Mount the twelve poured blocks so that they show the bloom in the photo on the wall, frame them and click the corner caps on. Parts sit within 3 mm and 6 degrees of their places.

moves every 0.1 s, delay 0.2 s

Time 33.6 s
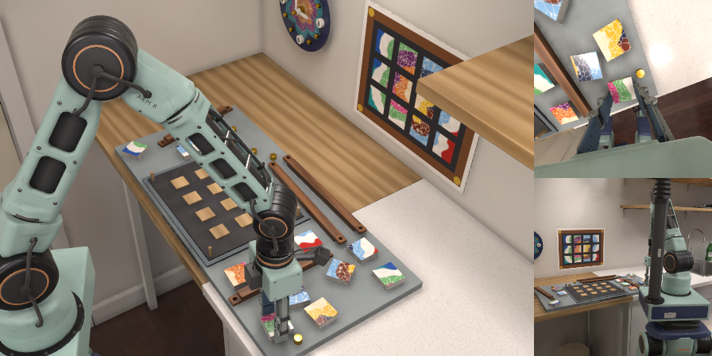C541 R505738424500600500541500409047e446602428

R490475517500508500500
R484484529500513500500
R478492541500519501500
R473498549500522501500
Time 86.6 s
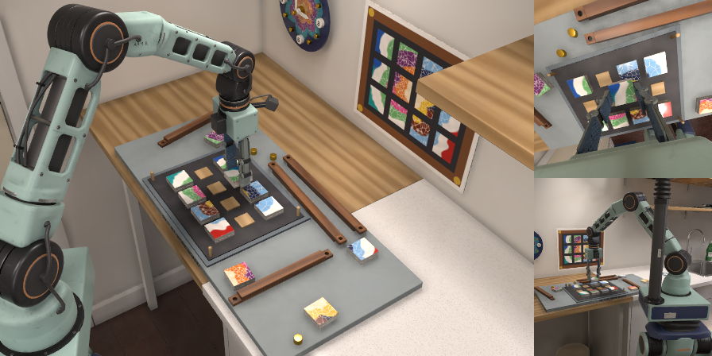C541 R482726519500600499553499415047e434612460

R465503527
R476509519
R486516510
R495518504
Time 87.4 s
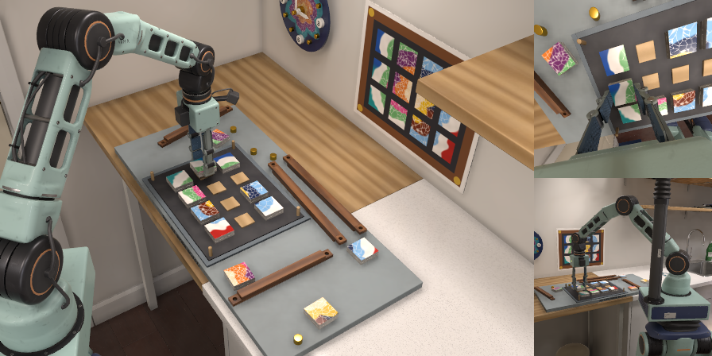C541 R463734534499600500554500416047e426617469

hold
hold
R500503500499500499500
R500507499
R499508499
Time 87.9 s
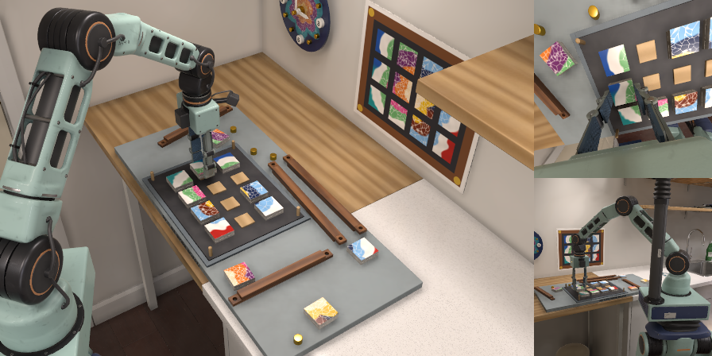C541 R463735534500600500554500416047e427618469

R500506500
hold
hold
R500501500
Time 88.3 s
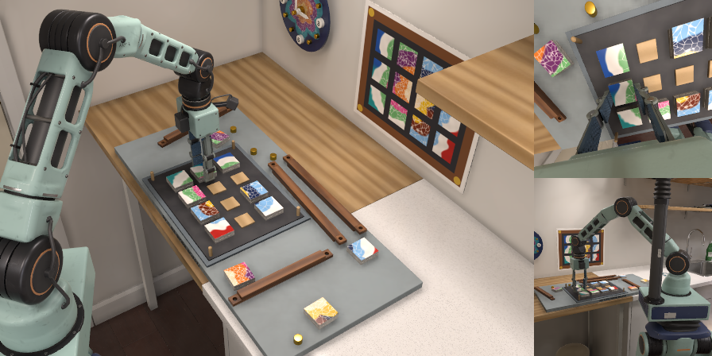C541 R463737534500600499554499416047e426619470

hold
R500501500500500500510
R500501500500500500504
hold
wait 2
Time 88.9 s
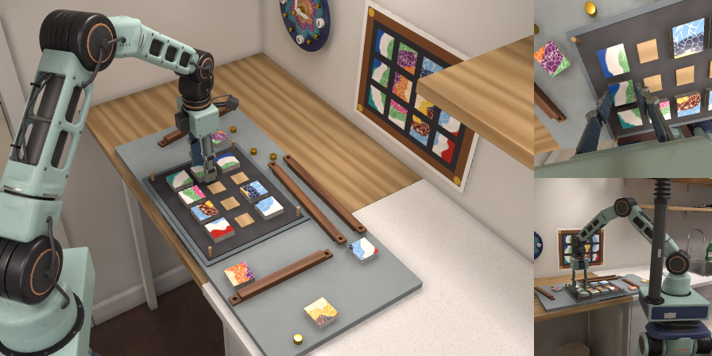C541 R463738534500600499554499416055e427619471

hold
hold
hold
R500499500
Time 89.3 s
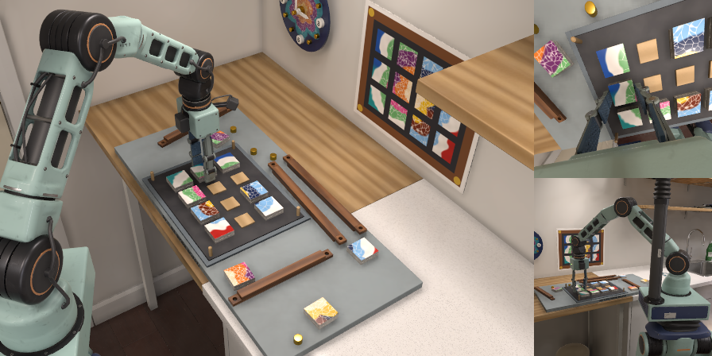C541 R463738534500600499554499416051e426619471

R500495500
R501489501
R501482503500503500500
R501478506500507500500
R502482516500517500500
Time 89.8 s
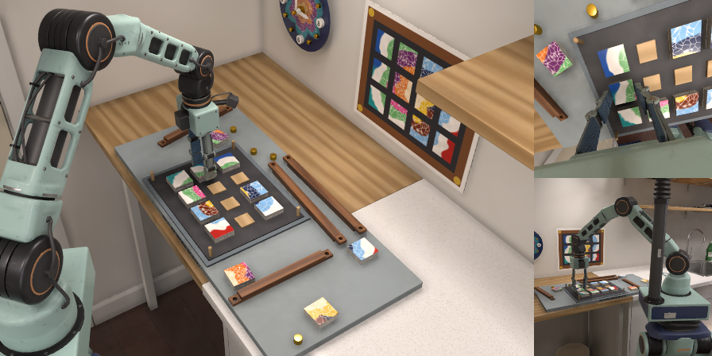C541 R463735534500600500554500416051e426618470

R504491526500527500508
R506498537500537500500
R507500543500544500500
R507500546500547500500
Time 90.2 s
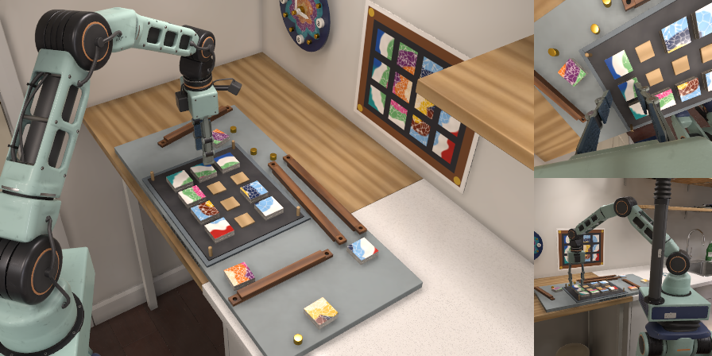C541 R464728541500600500531499405052e425620472

R506501545501546500500
R506501540501541499500
R505501532501533499500
R504507521502521500500
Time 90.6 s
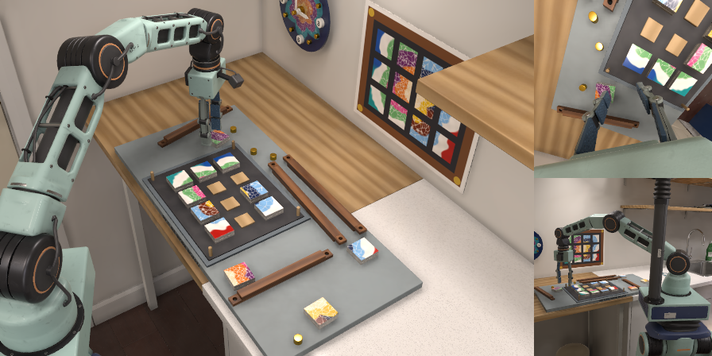C541 R468728560500600498464498407059e427640485

R503512511502511500500
R502512505501505500500
R500510503
R500507501
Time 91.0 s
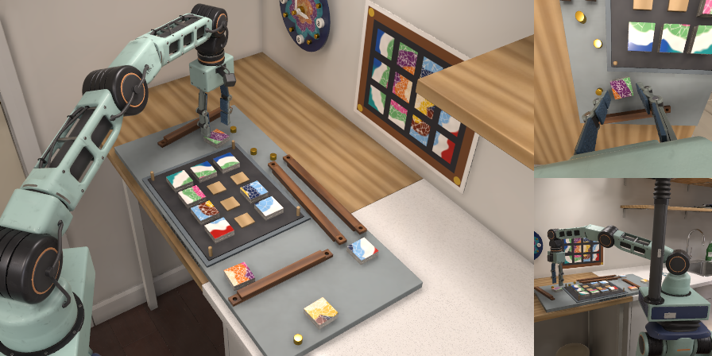C541 R469731569500600499434499425059e432657490

hold
hold
hold
hold
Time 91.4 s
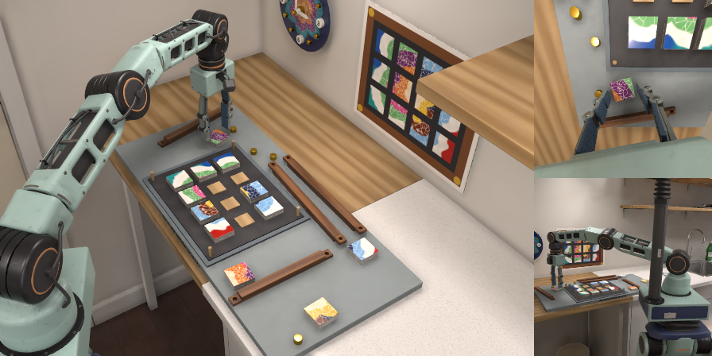C541 R469734570500600499433499426059e432659490

R500505500
R500510500
R500512500
R500510500
R500506500
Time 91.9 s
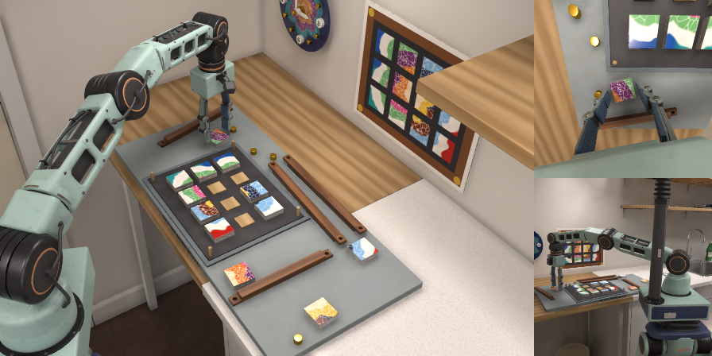C541 R469736570500600500433500425059e432659491

R500503500500500500484
hold
hold
hold
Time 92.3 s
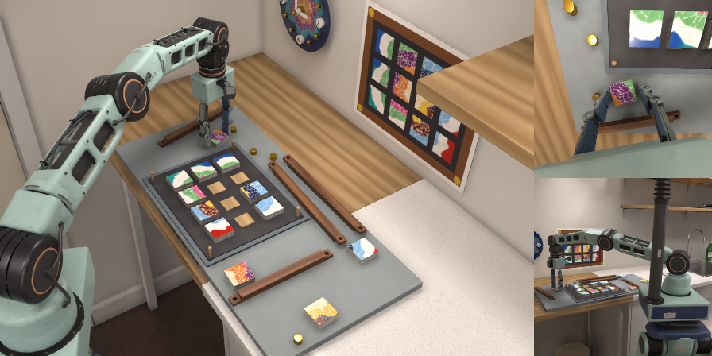C541 R469739570500600500433500425059e432660491

R500500500500500500493
hold
R500499500
R500495500
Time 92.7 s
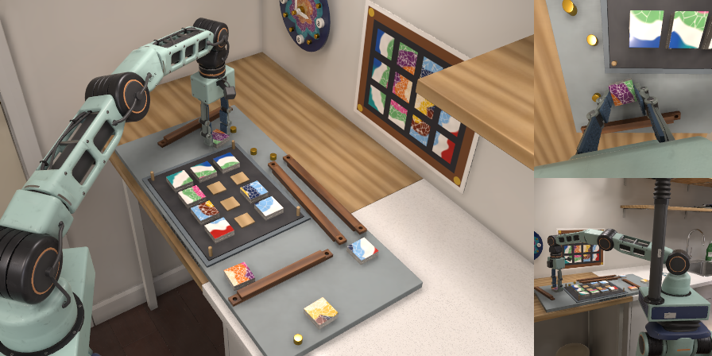C541 R469739570500600500433500425047e432660491

R500488500
R501478499500498500500
R502472498500494500500
R503475492500485500500
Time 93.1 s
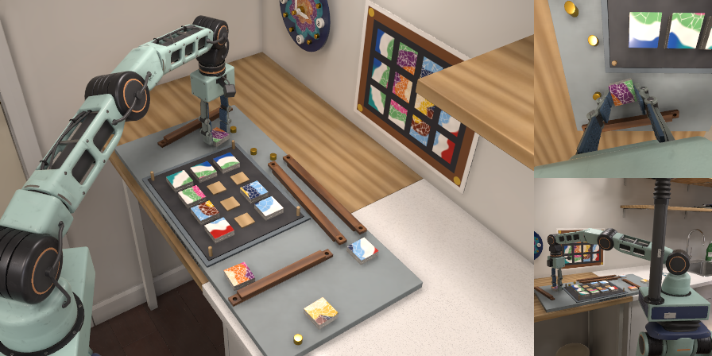C541 R469737570500600500433499425047e432659491

R505483486500474500500
R507491481500463500500
R509497478500455500500
R510500476499451500500e499473487
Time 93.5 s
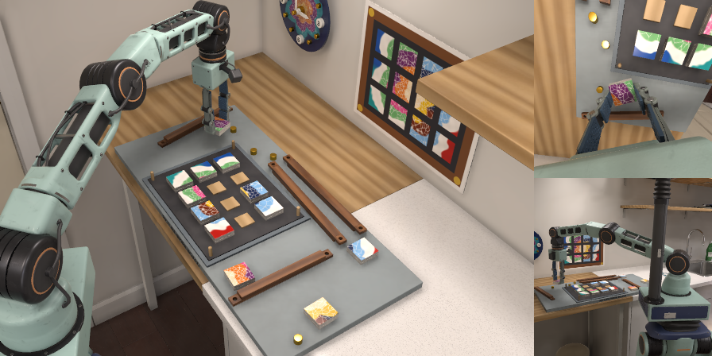C541 R471727566500600500452500412047e431650488

R511500475499450499500
R510500476500450500500
R510499476500450500500
R510499475499450500500
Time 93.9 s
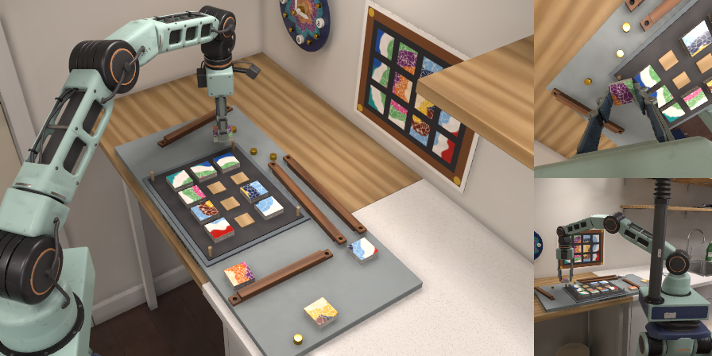C541 R475726556500600500521500402047e431637482

R509500476499450500500
R510500476499451500500
R511500476500450500500
R510500476500450500500
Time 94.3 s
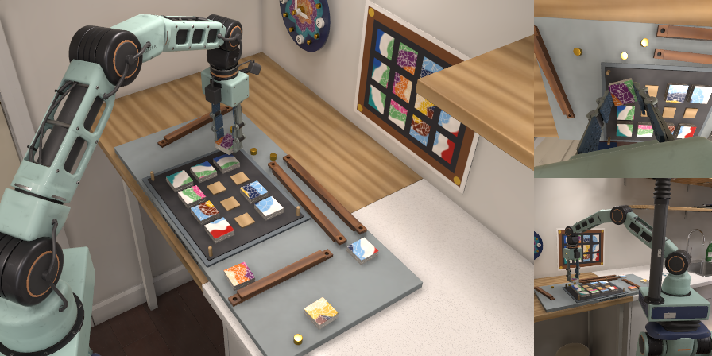C541 R479726546500600500583500444047e436628474

R509500476499452500500
R508500479499457500500
R507502483499464500500
R506510488500475500500
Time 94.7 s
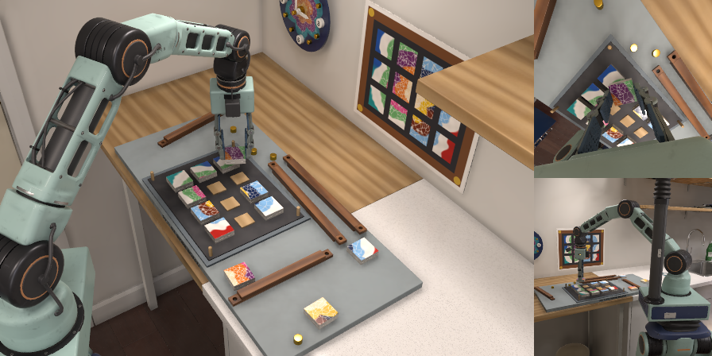C541 R483726535501600500599499516047e441621465

R503516493500486500500e504503500
R501518497500494500500e502505504
R500514500500498500500
R500509500
